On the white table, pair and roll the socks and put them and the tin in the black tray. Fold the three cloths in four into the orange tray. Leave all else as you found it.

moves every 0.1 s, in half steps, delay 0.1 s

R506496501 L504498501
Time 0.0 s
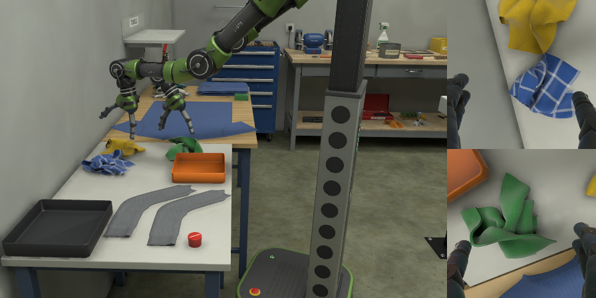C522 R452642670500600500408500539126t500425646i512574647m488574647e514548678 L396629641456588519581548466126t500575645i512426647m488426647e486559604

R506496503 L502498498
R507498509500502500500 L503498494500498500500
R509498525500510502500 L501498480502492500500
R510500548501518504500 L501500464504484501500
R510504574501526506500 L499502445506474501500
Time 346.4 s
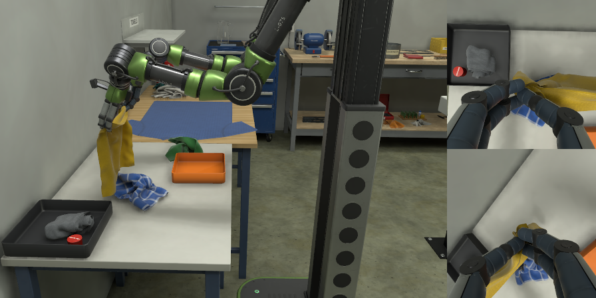C522 R411600608463593501566526570000t500495645i512504646m488505647e530565626 L411600552462593501509503600000t500503643i512495645m488497647e515560523

hold
hold
hold
hold
hold
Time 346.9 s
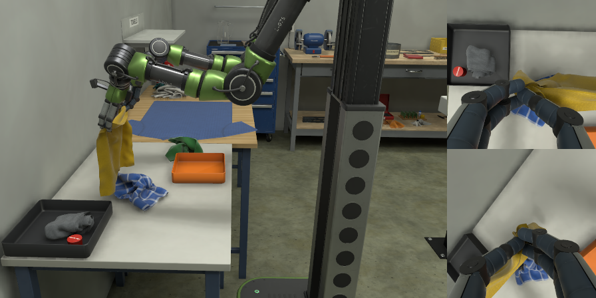C522 R411600608463593501566526570000t500495645i512504646m488505647e530565626 L411600552462593501509503600000t500503643i512495645m488497647e515560523

hold
hold
hold
hold
E502500
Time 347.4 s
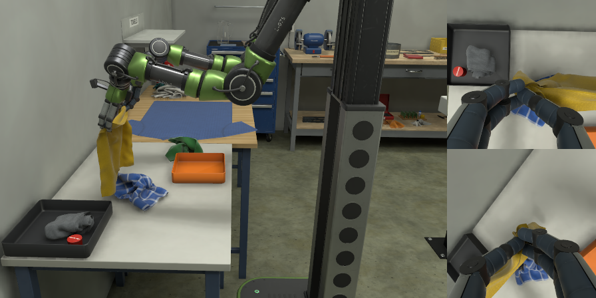C522 R411600608463593501566526570000t500495645i512504646m488505647e530565626 L411600552462593501509503600000t500503643i512495645m488497647e515560523

E514499
E538498
E569495
E600493
E627491
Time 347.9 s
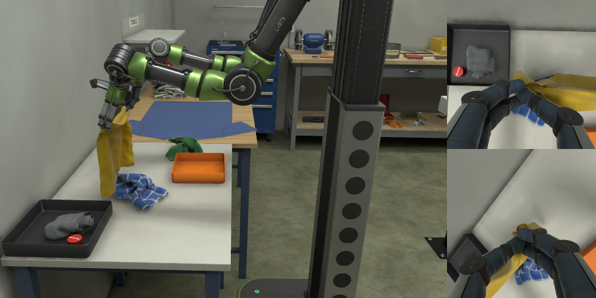C522 R411600608463593501566526570000t500495645i512504646m488505647e530565626 L411600553462593501509503600000t500503643i512495645m488497647e515560523

E647490
E658489
E660489
E652489
E636490
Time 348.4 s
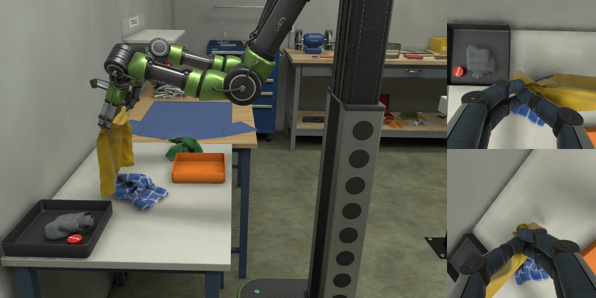C522 R411600608463593501566526570000t500495645i512504646m488505647e530565626 L411600552462593501509503600000t500503643i512495645m488497647e515560523

E611492
E580495
E546497
hold
hold
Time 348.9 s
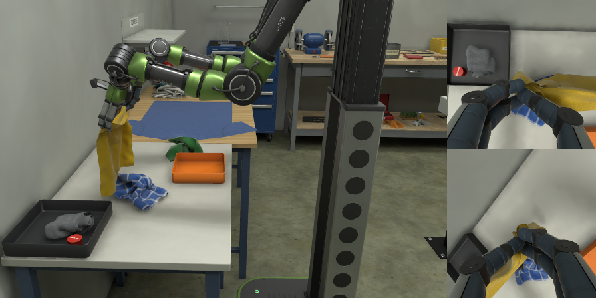C522 R411600608463593501566526570000t500495645i512504646m488505647e530565626 L411600552462593501509503600000t500503643i512495645m488497647e515560523

hold
hold
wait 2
E498500
E482502
E453505
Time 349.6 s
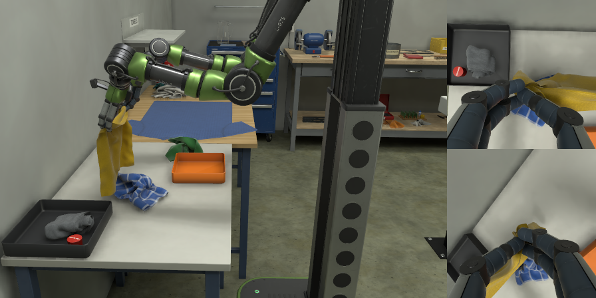C522 R411600608463593501566526570000t500495645i512504646m488505647e530565626 L411600552462593501509503600000t500503643i512495645m488497647e515560523

E419508
E388511
E367513
E358514
E363514
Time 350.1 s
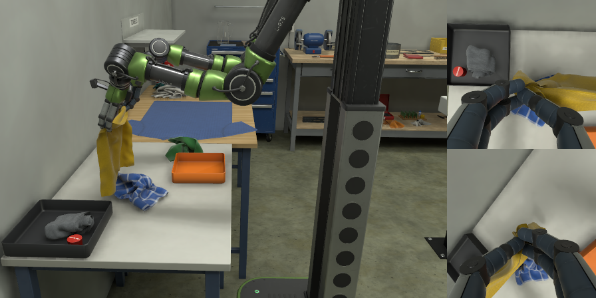C522 R411600608463593501566526570000t500495645i512504646m488505647e530565626 L411600552462593501509503600000t500503643i512495645m488497647e515560523

E382512
E412509
E448505
hold
hold
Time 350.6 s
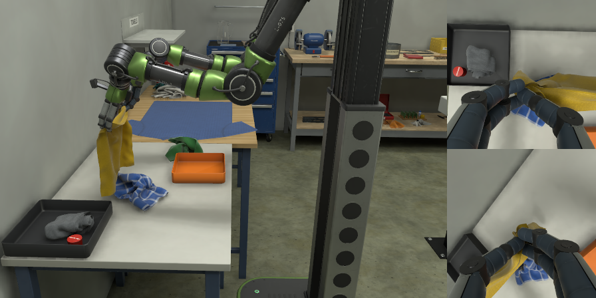C522 R411600608463593501566526570000t500495645i512504646m488505647e530565626 L411600553462593501509503600000t500503643i512495645m488497647e515560523

hold
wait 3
E497500
E479500
E450500
E422500
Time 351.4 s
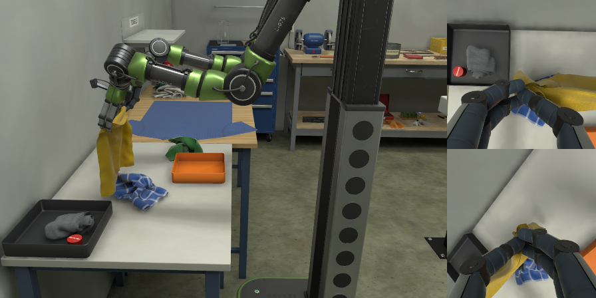C522 R411600608463593501566526570000t500495645i512504646m488505647e530565626 L411600552462593501509503600000t500503643i512495645m488497647e515560523

E411500
E422500
hold
hold
hold
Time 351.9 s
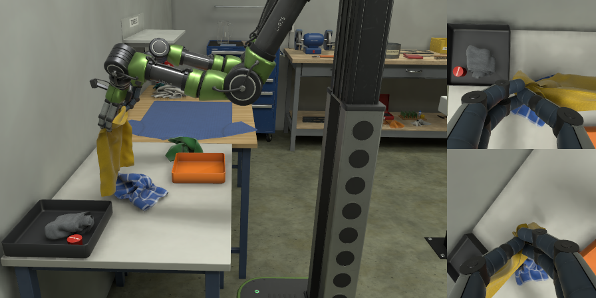C522 R411600608463593501566526570000t500495645i512504646m488505647e530565626 L411600553462593501509503600000t500503643i512495645m488497647e515560523

hold
hold
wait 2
R504494498 L504496498
R508488496 L506488496500498500500
R514472488500500502500 L514472488502496502500
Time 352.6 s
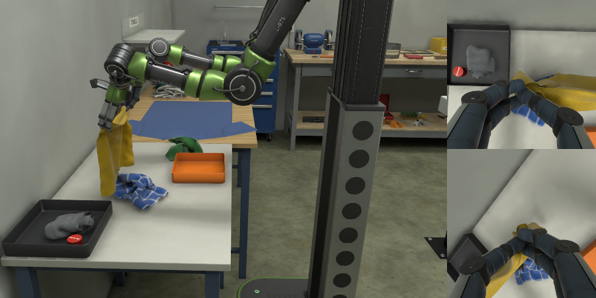C522 R412599608463593501566526570000t500495645i512504646m488505647e530565626 L411600552462593501509503600000t500503643i512495645m488497647e515560523

R520454482500500504500 L520454482502492504500
R528436474500498504500 L528436474504490504500
R533424467502498506500 L531424467506488506500
R537416465502496506500 L535416465506486506500
R537414463502496506500 L537414463506486506500
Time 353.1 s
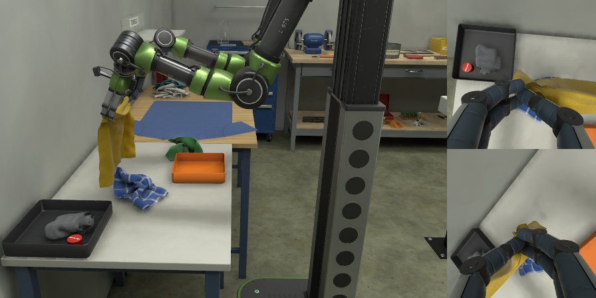C522 R416588603460592501565528571000t500495645i512504646m488505647e532566625 L415588548460592501503500600000t500503643i512495645m488497647e519561522

R535412465500498506500 L537412465506486506500
R535414463500498506500 L535414463506486506500
R535414463500498506500 L535412463508484506500
R535414463502496506500 L535414463508484506500
R535412463502498506500 L535414463508484506500
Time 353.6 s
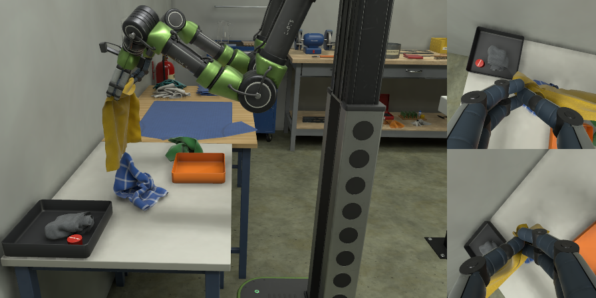C522 R424568595455589501561530573000t500495645i512504646m488505647e534566623 L423568539455589501491494599000t500503643i512495645m488497647e524564519

R535412461502498506500 L535414463508486506500
R535412461500498506500 L535412461508484506500
R535414461500498506500 L535414461508484506500
R535414461502498506500 L535414461508484506500
R535414461502498508500 L535414461508484508500
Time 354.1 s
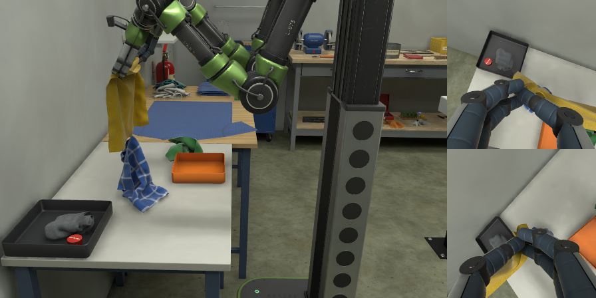C522 R430551587451587501559532574000t500495645i512504646m488505647e531565620 L429551532451587501481488597000t500503643i512495646m488497646e524563517

R535414461502498508500 L535414461508484508500
R535416461500498506500 L535416461508484506500
R531424465500498506500 L531424465508486506500
R528434472 L528436472506488504500
R520454480500498504500 L520454480504492504500
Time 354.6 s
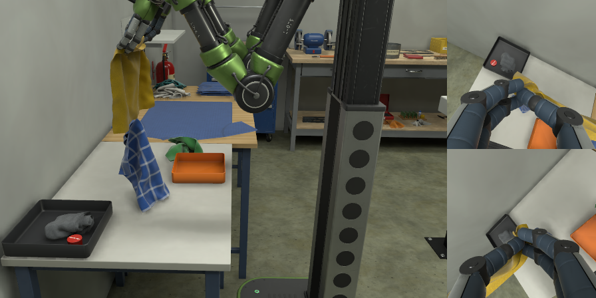C522 R437534579447585501556535575000t500495645i512504646m488505647e525562614 L436534524447585501471481594000t500502643i512494646m488497646e520562513

R514470488 L512470490
L506486496
Lt500484491
hold
L504498502
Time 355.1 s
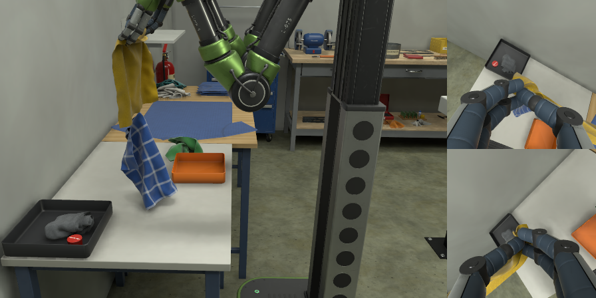C522 R439529577446584500555535575000t500495645i512504646m488505647e522560611 L438529521446584501469479593000t500502643i512494646m488497646e517560511

hold
hold
hold
hold
R504498504 L504498504
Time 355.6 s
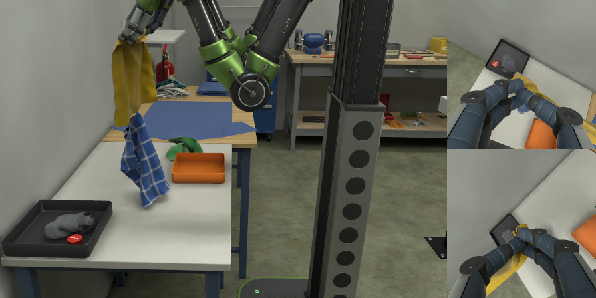C522 R439529577446584500555535576000t500495645i512504646m488505647e522560611 L438529521446584501469479593000t500502643i512494646m488497646e517560511

hold
hold
hold
hold
hold
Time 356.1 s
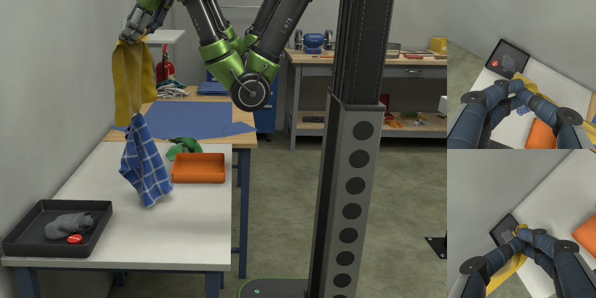C522 R439529577446584500555535576000t500495645i512504646m488505647e522560611 L438529522446584501469479593000t500502643i512494646m488497646e517560512

hold
hold
hold
hold
hold
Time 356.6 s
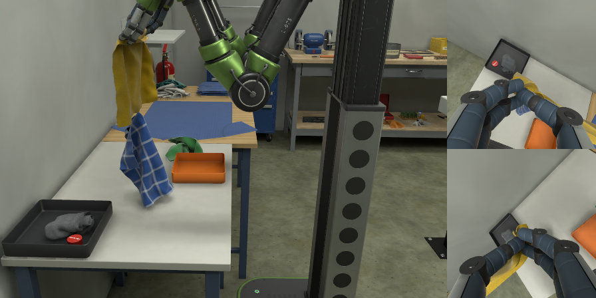C522 R439529577446584500555535576000t500495645i512504646m488505647e522560611 L438529522446584501469479593000t500502643i512494646m488497646e517560512

hold
hold
hold
hold
hold
B495504500
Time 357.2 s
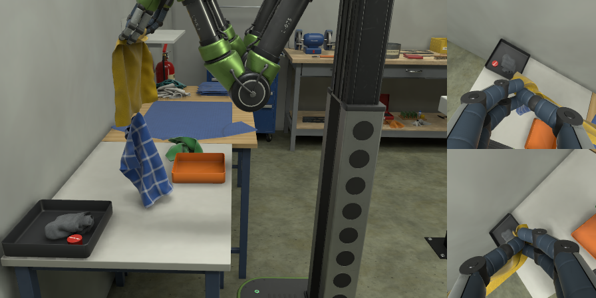C522 R439529577446584500555535576000t500495645i512504646m488505647e522560611 L438529522446584501469479593000t500502643i512494646m488497646e517560512

B486511500
B476520500
L514496492502498502500 B467527500
R516494488502500502500 B459533500
B454537500
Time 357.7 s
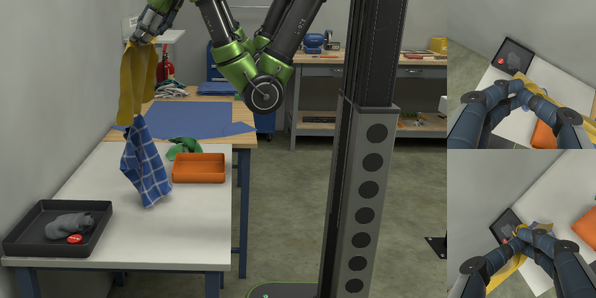C522 R449530569446584500555535575000t500495645i512504646m488505647e531561603 L449529514446584500468480593000t500502643i512494646m488497646e526561504

B451540500
B450541500
B451540499
B454537499
L500498504 B458533500
